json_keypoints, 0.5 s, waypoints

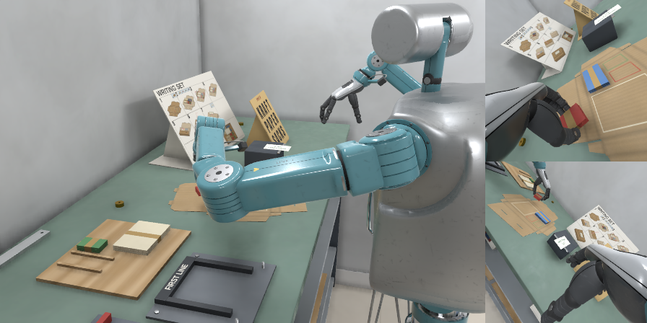R 472 -389 162, 0 0 -100, 82 58 0, 96, tips 15 -12 123, 21 106 124, 4 106 125. L 614 138 62, 0 1 -100, -84 55 1, 36, tips 15 -22 124, 21 -72 125, 4 -73 125. Base. Camera -193 1021 583, 57 -74 -35, -79 -61 -1
{"right": {"points": [472.3, -388.6, 281.6, 424.9, -422.4, 161.7, 519.5, -355.4, 161.4], "thumb": [15.1, -12.0, 123.1], "index": [21.2, 105.6, 124.3], "middle": [4.1, 106.3, 125.3]}, "left": {"points": [614.0, 137.3, 182.1, 590.3, 153.2, 62.2, 637.0, 122.8, 61.9], "thumb": [15.5, -21.7, 123.8], "index": [20.6, -72.1, 125.4], "middle": [4.1, -72.8, 125.1]}, "base": [0.0, 0.0, 0.000]}

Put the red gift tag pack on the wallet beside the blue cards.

{"right": {"points": [472.3, -388.7, 281.5, 424.9, -422.5, 161.6, 519.6, -355.5, 161.4], "thumb": [15.0, -12.0, 123.1]}, "left": {"points": [574.7, 25.8, 177.5, 561.4, 41.2, 57.5, 588.8, 10.7, 57.5], "thumb": [16.2, -30.4, 122.4], "index": [20.3, -65.5, 124.3], "middle": [4.2, -69.8, 124.5]}, "base": [0.0, 0.1, 0.000]}
